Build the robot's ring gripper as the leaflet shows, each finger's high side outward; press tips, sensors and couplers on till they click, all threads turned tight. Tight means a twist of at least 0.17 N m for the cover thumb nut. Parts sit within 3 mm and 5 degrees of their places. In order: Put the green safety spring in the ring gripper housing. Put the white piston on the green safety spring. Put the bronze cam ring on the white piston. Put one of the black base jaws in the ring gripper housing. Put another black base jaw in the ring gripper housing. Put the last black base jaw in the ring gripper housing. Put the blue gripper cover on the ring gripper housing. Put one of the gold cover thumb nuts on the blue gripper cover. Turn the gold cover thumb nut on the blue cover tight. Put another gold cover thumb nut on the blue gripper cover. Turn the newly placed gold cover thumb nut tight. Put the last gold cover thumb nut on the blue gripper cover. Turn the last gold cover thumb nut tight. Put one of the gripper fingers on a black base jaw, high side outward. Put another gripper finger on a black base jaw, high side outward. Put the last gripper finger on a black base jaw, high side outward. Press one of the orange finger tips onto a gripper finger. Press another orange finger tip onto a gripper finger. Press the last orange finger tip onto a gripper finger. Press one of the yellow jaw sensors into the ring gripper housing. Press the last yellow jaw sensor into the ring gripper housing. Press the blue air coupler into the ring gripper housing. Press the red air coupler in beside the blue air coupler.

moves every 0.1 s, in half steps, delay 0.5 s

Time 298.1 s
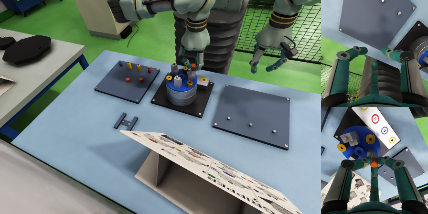C553 R517604376500600500599500483012t500485645i511507645m488507645e457559410 L572600364500600500417500444040t500528647i524486647m476486647e641553367

R498496502
R498490504
R498490504
R498488504
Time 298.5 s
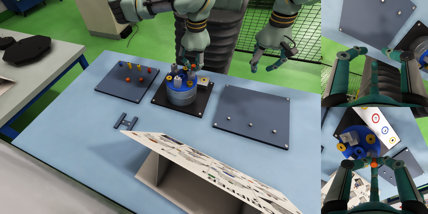C553 R517604376500600499599500484012t500485645i511507645m488507645e457559410 L572600364500600500417500444040t500528647i524486647m476486647e641553367

hold
R500492504
hold
hold
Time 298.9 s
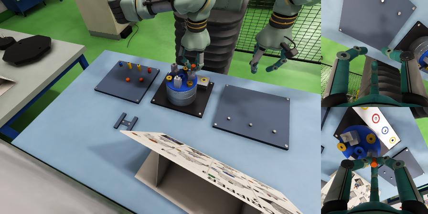C553 R517604376500600500599500484012t500485645i511507645m488507645e457559410 L572600363500600500417500444040t500528647i524486647m476486647e641553367

hold
Ri473484478m528484478
R500500504t500512494i485491491m516491491
R500504504t500499500i499500500m500499500
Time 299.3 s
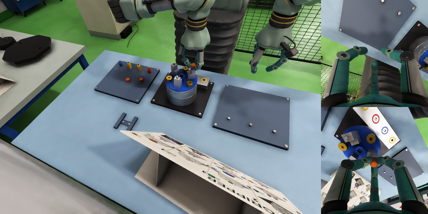C553 R517603376500600500599500484012t500485645i511507645m488507645e457558410 L572600364500600500417500444040t500528647i524486647m476486647e641553367

Rt500499500i501501500m499500500
Rt500498500i502501500m498501500
R498500502t500497499i503501499m498502499
Ri502501499m498502499
Rt500498500
